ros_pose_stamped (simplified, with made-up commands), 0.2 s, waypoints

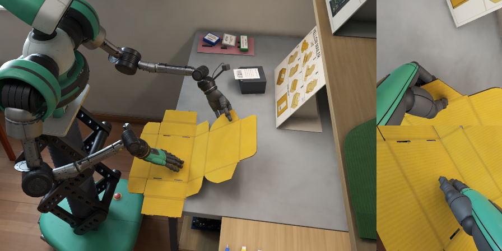R 362 -90 801, -12 -8 -99, 85 51 -15, 32, tips 55 104 74, 27 144 96, 4 158 96, -18 145 97, -39 121 88. L 637 122 908, 43 -86 -27, -40 -45 80, 1, tips 16 -37 124, 21 -51 126, 4 -53 125, -13 -53 123, -28 -60 109. Base. Camera 646 -1051 2000, -11 71 -70, 99 15 -1
right_pose: {position: {x: 0.3624, y: -0.0905, z: 0.8013}, orientation: {x: -0.491, y: -0.868, z: 0.064, w: 0.035}}
right_gripper: {position: 0.0323}
right_thumb: {thumb_x: 0.0553, thumb_y: 0.1037, thumb_z: 0.0744}
right_index: {index_x: 0.0266, index_y: 0.1437, index_z: 0.0965}
right_middle: {middle_x: 0.0038, middle_y: 0.1582, middle_z: 0.0960}
right_ring: {ring_x: -0.0175, ring_y: 0.1450, ring_z: 0.0966}
right_little: {little_x: -0.0393, little_y: 0.1206, little_z: 0.0883}
left_pose: {position: {x: 0.6372, y: 0.1217, z: 0.9081}, orientation: {x: 0.795, y: -0.054, z: 0.304, w: 0.523}}
left_gripper: {position: 0.0007}
left_thumb: {thumb_x: 0.0160, thumb_y: -0.0366, thumb_z: 0.1242}
left_index: {index_x: 0.0207, index_y: -0.0515, index_z: 0.1255}
left_middle: {middle_x: 0.0041, middle_y: -0.0531, middle_z: 0.1249}
left_ring: {ring_x: -0.0128, ring_y: -0.0531, ring_z: 0.1227}
left_little: {little_x: -0.0278, little_y: -0.0601, little_z: 0.1092}
base: {forward: 0.0000, left: 0.0000, turn_left: 0.000}

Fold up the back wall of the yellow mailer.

right_pose: {position: {x: 0.3617, y: -0.0914, z: 0.7965}, orientation: {x: -0.490, y: -0.867, z: 0.077, w: 0.043}}
right_gripper: {position: 0.0288}
right_thumb: {thumb_x: 0.0553, thumb_y: 0.1037, thumb_z: 0.0743}
right_index: {index_x: 0.0266, index_y: 0.1432, index_z: 0.0971}
right_middle: {middle_x: 0.0048, middle_y: 0.1502, middle_z: 0.1050}
right_ring: {ring_x: -0.0176, ring_y: 0.1452, ring_z: 0.0972}
right_little: {little_x: -0.0403, little_y: 0.1229, little_z: 0.0849}
left_pose: {position: {x: 0.6168, y: 0.1218, z: 0.9294}, orientation: {x: 0.797, y: -0.207, z: 0.266, w: 0.502}}
left_gripper: {position: 0.0000}
left_thumb: {thumb_x: 0.0152, thumb_y: -0.0430, thumb_z: 0.1223}
left_index: {index_x: 0.0203, index_y: -0.0493, index_z: 0.1249}
left_middle: {middle_x: 0.0041, middle_y: -0.0530, middle_z: 0.1246}
left_ring: {ring_x: -0.0117, ring_y: -0.0470, ring_z: 0.1198}
left_little: {little_x: -0.0274, little_y: -0.0600, little_z: 0.1091}
base: {forward: 0.0002, left: 0.0000, turn_left: 0.000}
